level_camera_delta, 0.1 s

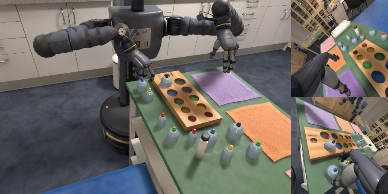R 14 521 797, 0 100 0, 88 0 -47, 66, tips 15 6 124, 24 87 125, 6 88 125, -10 40 66, -22 39 59. L 338 410 762, 0 100 0, -30 0 95, 96, tips 15 12 123, 23 -106 124, 6 -106 125, -10 -40 66, -21 -39 60. Base. Camera 600, 3 63 78, 100 -5 0

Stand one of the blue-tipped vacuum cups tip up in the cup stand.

R500524500500500500500t500501500i500500500m500500500r500500500l500500500 L500500500t500500500i499500500m500500500r500500500l500500500 B500500500
